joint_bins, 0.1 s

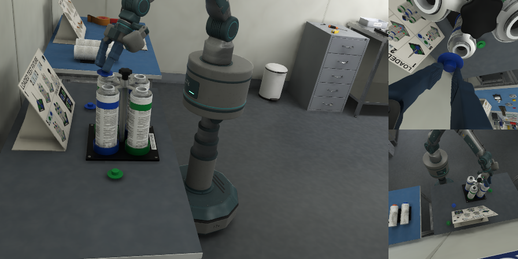R joints -24 35 87 0 27 -1, 703 303 1107, 47 21 -86, -42 91 -1, 23. Torso joints 254. Base. Camera 1080 1515 1584, -48 -74 -48, -87 47 15

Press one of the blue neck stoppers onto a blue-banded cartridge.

127 130 128 127 125 130 0 128 128 128 128
